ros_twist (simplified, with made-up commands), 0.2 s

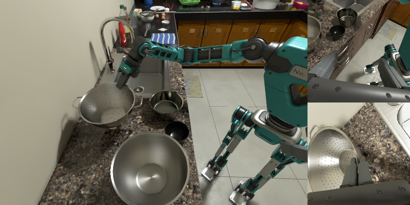R 508 -593 172, 52 -23 -82, -82 -39 -41, 8. L 367 36 280, -20 -75 -63, -96 29 -4, 94. Camera 773 -52 639, -46 -53 -71, -74 68 -3

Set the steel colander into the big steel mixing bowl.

right_twist: {linear: {x: 0.026, y: 0.132, z: 0.190}, angular: {x: -0.02, y: -0.04, z: 0.16}}
right_gripper: {position: 0.000}
left_twist: {linear: {x: 0.000, y: 0.000, z: 0.000}, angular: {x: 0.00, y: 0.00, z: 0.00}}
left_gripper: {position: 0.094}
